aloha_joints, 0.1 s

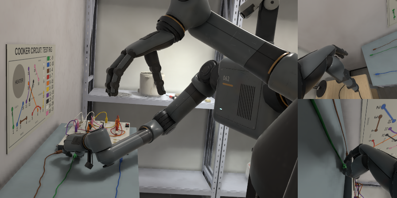R joints 26 29 -38 77 -26 -96 50, 595 -369 17, -22 -72 -66, 86 -46 21, 7, tips 15 30 124, 25 63 125, 6 44 75, -13 40 66. L joints 63 71 -31 124 71 -97 60, 547 184 372, 0 0 -100, -100 0 0, 96, tips 17 13 122, 29 -106 123, 6 -107 125, -18 -107 121. Torso joints 689. Base. Camera 769 811 468, -37 -91 -17, -93 36 8
[1.108, 1.233, -0.540, 2.171, 1.241, -1.693, 1.051, 1.00, 0.017, 0.013, 0.122, 0.029, -0.106, 0.123, 0.006, -0.107, 0.125, -0.018, -0.107, 0.121, 0.455, 0.508, -0.671, 1.338, -0.454, -1.671, 0.869, 0.07, 0.015, 0.030, 0.124, 0.025, 0.063, 0.125, 0.006, 0.044, 0.075, -0.013, 0.040, 0.066, 0.689, 0.000, 0.000, 0.000]

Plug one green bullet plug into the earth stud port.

[1.111, 1.229, -0.543, 2.168, 1.240, -1.695, 1.050, 1.00, 0.017, 0.013, 0.122, 0.029, -0.106, 0.123, 0.006, -0.107, 0.125, -0.018, -0.107, 0.121, 0.454, 0.508, -0.671, 1.334, -0.453, -1.666, 0.873, 0.01, 0.017, 0.035, 0.124, 0.025, 0.059, 0.125, 0.006, 0.044, 0.075, -0.013, 0.040, 0.066, 0.689, 0.000, 0.000, -0.001]
